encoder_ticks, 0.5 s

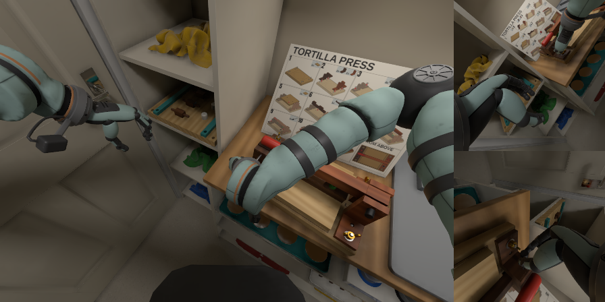R joints 99 36 -98 130 74 -116 85, 421 -65 84, 52 -60 -61, 58 77 -26, 4, tips 13 28 104, 13 50 105, 6 37 53. L joints 60 91 -37 133 112 -69 37, 403 208 203, 0 0 -100, -70 71 0, 38, tips 13 -14 104, 20 -64 105, 5 -65 105. Torso joints 238. Base. Camera 142 2 506, 61 1 -79, 1 -100 0
3172,2454,931,3530,2892,734,3012,4,13,28,104,13,50,105,6,37,53,2735,3078,1627,3566,3321,1258,2465,38,13,-14,104,20,-64,105,5,-65,105,238,0,0,2048

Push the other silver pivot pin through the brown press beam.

3164,2478,934,3524,2867,763,2974,0,14,43,99,16,35,99,6,37,53,2735,3078,1628,3566,3321,1258,2465,38,13,-13,104,20,-64,105,5,-65,105,238,0,0,2048
